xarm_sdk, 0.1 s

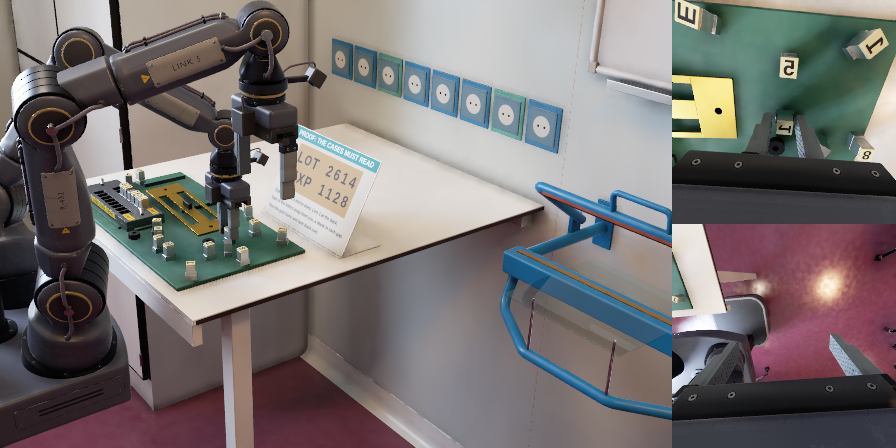R 295 -422 337, 0 0 -100, 0 -100 0, 110. L 478 19 37, 0 0 -100, -1 -100 0, 28. Base. Camera -364 -1476 818, 55 73 -41, 80 -60 1
right.set_servo_cartesian([294.6, -422.0, 337.4, -179.9, 0.1, 0.0])
right.set_gripper_position(850)
left.set_servo_cartesian([478.3, 19.0, 37.4, -180.0, 0.2, -0.6])
left.set_gripper_position(217)
base.move(0.0, 0.0, 0.0)

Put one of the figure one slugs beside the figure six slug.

right.set_servo_cartesian([294.2, -421.7, 337.6, -179.9, 0.1, 0.0])
left.set_servo_cartesian([478.6, 18.5, 37.6, -180.0, 0.1, -0.6])
left.set_gripper_position(78)
